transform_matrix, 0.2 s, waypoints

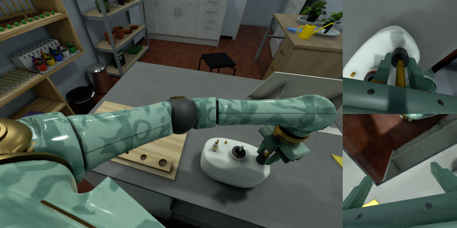R 305 -290 189, 0 0 -100, 0 100 0, 110. L 499 -79 153, 1 -1 -100, -64 -77 0, 30. Base. Head 35 47. Camera 141 45 597, 56 39 -74, 57 -82 0
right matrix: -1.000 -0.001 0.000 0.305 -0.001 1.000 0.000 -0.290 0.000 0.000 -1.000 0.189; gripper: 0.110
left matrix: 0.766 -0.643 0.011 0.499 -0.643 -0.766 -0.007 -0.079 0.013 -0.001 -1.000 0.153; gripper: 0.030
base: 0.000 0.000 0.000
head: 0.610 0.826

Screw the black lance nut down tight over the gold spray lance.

right matrix: -1.000 -0.001 -0.001 0.305 -0.001 1.000 0.000 -0.290 0.001 0.000 -1.000 0.189
left matrix: 0.760 -0.650 0.005 0.499 -0.650 -0.760 0.000 -0.077 0.004 -0.003 -1.000 0.151; gripper: 0.069
